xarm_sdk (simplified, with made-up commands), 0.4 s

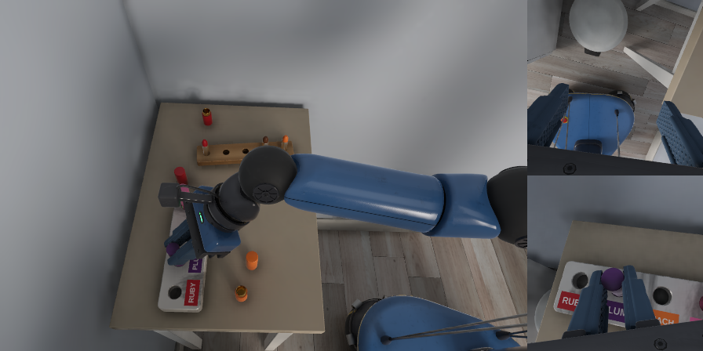R 676 -339 78, 65 9 -76, 14 -99 0, 20. L 518 -64 130, 7 -8 -99, -10 -99 7, 94. Camera 593 -148 612, -13 -50 -86, -98 18 5
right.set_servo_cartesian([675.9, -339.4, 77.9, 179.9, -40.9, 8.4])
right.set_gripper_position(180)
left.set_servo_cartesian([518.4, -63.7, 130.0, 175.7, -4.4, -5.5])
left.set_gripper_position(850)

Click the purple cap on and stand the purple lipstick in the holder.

right.set_servo_cartesian([676.0, -339.4, 76.2, 179.9, -40.8, 8.4])
right.set_gripper_position(314)
left.set_servo_cartesian([518.6, -63.9, 129.9, 175.7, -4.4, -5.5])
